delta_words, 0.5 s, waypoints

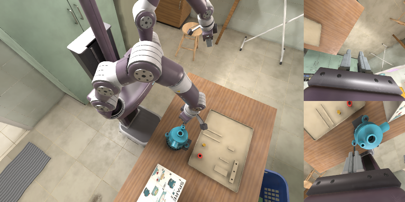R 162 709 239, 0 100 0, -76 0 -65, 5. L 327 583 676, 43 90 9, 14 -16 98, 24. Base. Camera 1004, -3 89 45, 100 3 0

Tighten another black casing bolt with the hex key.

R right 2 down 4 near 3 ccw 6 close 5 L right 0 B500500500
